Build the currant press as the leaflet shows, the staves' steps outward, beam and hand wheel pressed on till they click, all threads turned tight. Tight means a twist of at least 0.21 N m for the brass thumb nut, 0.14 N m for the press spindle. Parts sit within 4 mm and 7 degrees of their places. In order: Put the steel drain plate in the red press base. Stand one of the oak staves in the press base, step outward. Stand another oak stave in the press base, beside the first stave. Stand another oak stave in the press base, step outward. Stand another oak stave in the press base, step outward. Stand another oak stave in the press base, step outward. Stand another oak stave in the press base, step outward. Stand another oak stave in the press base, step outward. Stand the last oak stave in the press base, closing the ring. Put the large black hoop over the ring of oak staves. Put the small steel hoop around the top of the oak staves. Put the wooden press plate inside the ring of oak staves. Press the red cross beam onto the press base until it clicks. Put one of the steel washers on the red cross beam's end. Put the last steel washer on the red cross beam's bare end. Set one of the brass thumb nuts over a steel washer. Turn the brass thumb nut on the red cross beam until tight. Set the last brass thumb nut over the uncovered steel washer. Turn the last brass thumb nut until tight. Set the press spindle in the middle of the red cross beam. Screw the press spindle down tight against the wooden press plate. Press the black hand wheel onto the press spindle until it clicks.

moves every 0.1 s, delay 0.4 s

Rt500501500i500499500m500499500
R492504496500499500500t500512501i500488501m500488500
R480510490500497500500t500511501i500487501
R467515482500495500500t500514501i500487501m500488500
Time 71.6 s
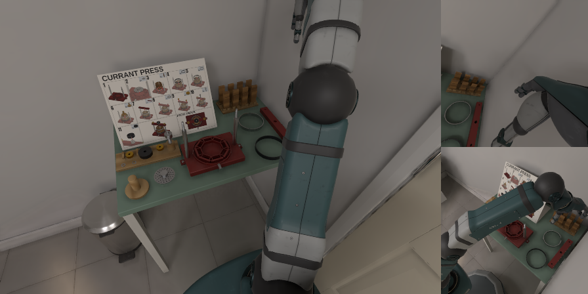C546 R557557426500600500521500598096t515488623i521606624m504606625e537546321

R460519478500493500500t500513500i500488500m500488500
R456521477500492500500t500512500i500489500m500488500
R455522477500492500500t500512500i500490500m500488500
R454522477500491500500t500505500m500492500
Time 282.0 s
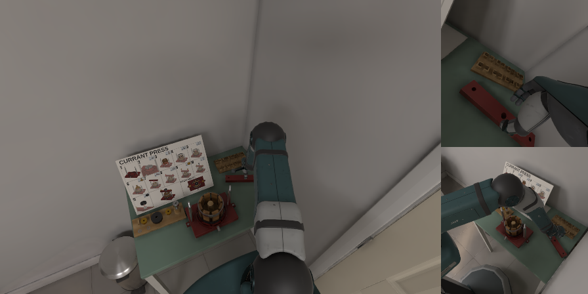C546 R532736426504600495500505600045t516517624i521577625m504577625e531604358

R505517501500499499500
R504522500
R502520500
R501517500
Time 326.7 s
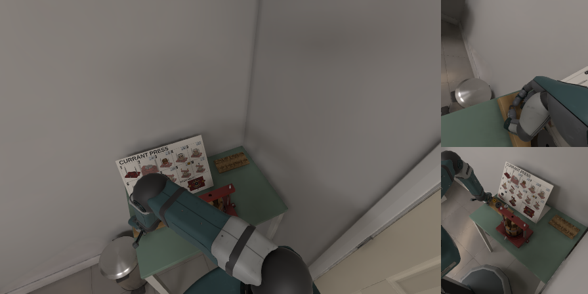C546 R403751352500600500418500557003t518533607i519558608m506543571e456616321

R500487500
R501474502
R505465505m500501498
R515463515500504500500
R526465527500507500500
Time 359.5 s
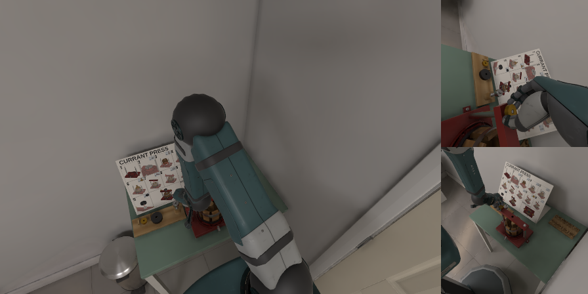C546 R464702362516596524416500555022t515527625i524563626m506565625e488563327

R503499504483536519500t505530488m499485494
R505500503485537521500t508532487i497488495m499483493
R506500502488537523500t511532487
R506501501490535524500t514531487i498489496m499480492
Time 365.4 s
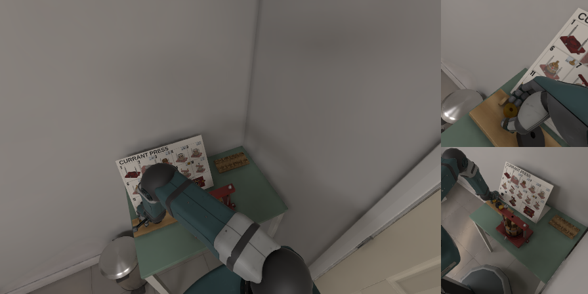C546 R406745362482598488443500582032t515523625i524569626m506570625e460613327

hold
Rt501512497i499493498
hold
Rm499496498
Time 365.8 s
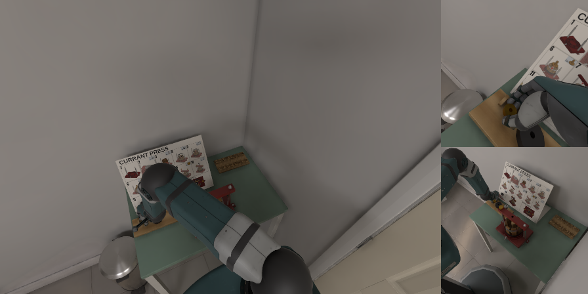C546 R407745362482598488443500582023t515526625i524565626m507564626e460613327

hold
hold
R502487501
R506473504500501500500
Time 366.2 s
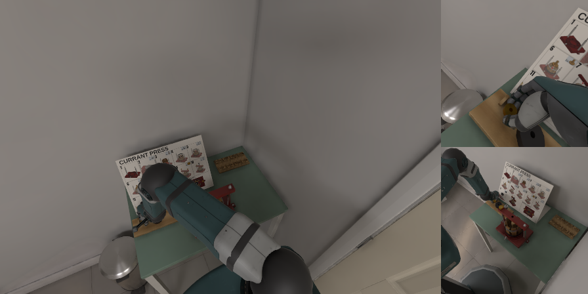C546 R407745362482598487443500582022t515528625i524564626m507564625e460613327

R516464510500504500500t502512497
R528464516500506500500
R537467521500508500500t502514496i498492498m500496498
R541473524500509500500t502515495i498491497m500495498
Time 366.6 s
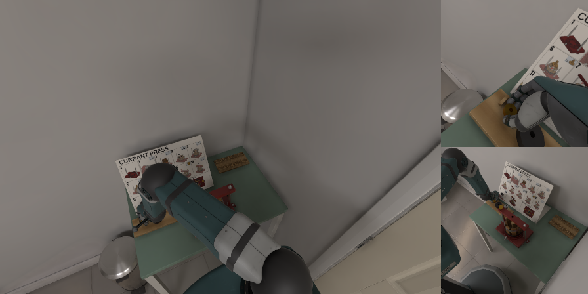C546 R407744362483598487443500582021t515528625i524564626m506564625e461611327

R543476524500509500500t502516495i498490497
R544477524500509499500
R546477523500510499500
R547478520500510500500
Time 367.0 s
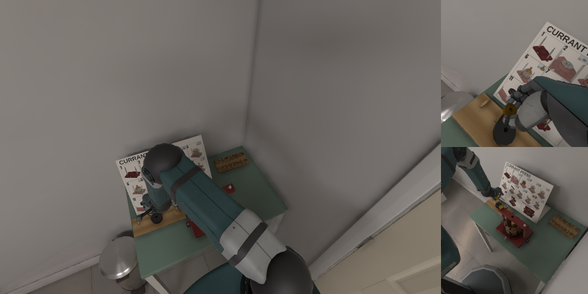C546 R417729368481598489449500586021t515528624i524565626m506564625e467596330

R548479516500510500500
R550479513500510500500
R551479511500510500500
R551480508500510500500
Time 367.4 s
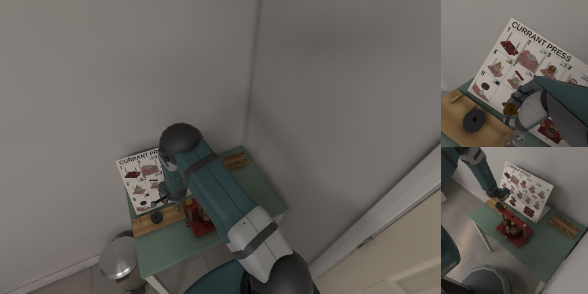C546 R435719378480598492462500592021t515528624i524565626m506564625e477585335

R552480505499510499500
R553481502499511499500
R553481500500511500500
R553482498500511500500
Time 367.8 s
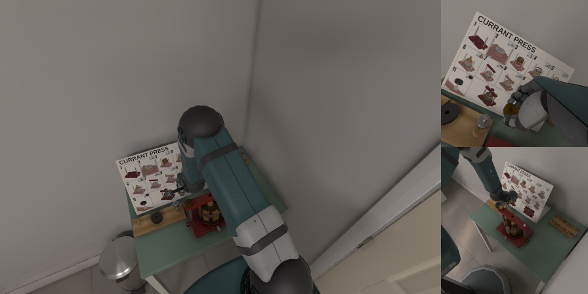C546 R455710383478598495476499597021t515528624i524565626m506564625e489575338

R553482497500511500500
R553482497500512500500
R553483497500512500500
R551485497500512499500
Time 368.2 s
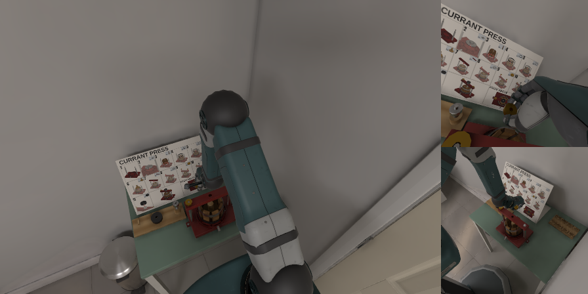C546 R476702384478598498491500600021t515528624i524565626m506564625e502566337

R540494498500509499500
R526503499499506499500
R513509500499503500500
R505509500t501515496
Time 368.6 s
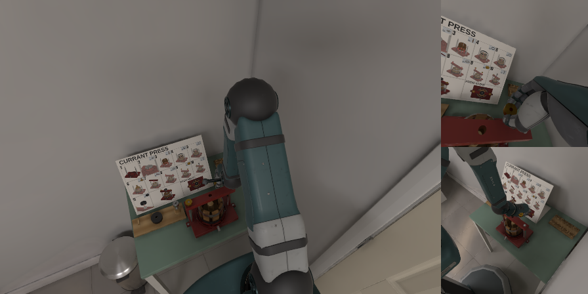C546 R498695383478597502509500600021t515528624i524565626m506564625e514558334

R502505500t501513497i499491498m500496499
Rt501510498i499492498m501497499
hold
R500500500500500500500
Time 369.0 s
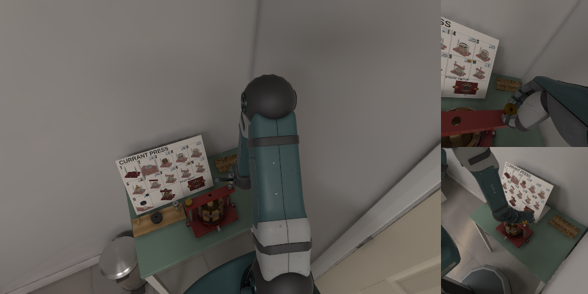C546 R509695382478598504519500598021t515528624i524565626m506564625e521557334

hold
hold
hold
R499504501500499499500
